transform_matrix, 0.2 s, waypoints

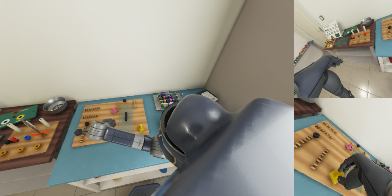R 484 -180 70, 0 0 -100, 73 -68 0, 9, tips 15 33 124, 24 57 125, 7 57 125, -10 40 65, -22 39 58. L 354 395 373, 0 0 -100, -100 0 0, 96, tips 15 12 123, 21 -106 124, 4 -106 125, -13 -107 122, -28 -104 102. Base. Head -52 44. Camera 83 -63 693, 44 -57 -70, -79 -62 0
right matrix: 0.684 0.729 -0.003 0.484 0.729 -0.684 0.000 -0.180 -0.002 -0.002 -1.000 0.070; gripper: 0.009; thumb: 0.015 0.033 0.124; index: 0.024 0.057 0.125; middle: 0.007 0.057 0.125; ring: -0.010 0.040 0.065; little: -0.022 0.039 0.058
left matrix: -0.001 -1.000 -0.003 0.354 -1.000 0.001 -0.002 0.395 0.002 0.003 -1.000 0.373; gripper: 0.096; thumb: 0.015 0.012 0.123; index: 0.021 -0.106 0.124; middle: 0.004 -0.106 0.125; ring: -0.013 -0.107 0.122; little: -0.028 -0.104 0.102
base: 0.000 0.000 0.000
head: -0.906 0.769

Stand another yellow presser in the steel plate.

right matrix: 0.684 0.730 -0.002 0.484 0.730 -0.684 0.001 -0.180 -0.001 -0.002 -1.000 0.097; gripper: 0.000; thumb: 0.016 0.041 0.122; index: 0.023 0.054 0.124; middle: 0.006 0.054 0.124; ring: -0.010 0.040 0.062; little: -0.020 0.040 0.056
left matrix: -0.001 -1.000 -0.001 0.354 -1.000 0.001 -0.001 0.395 0.001 0.001 -1.000 0.373
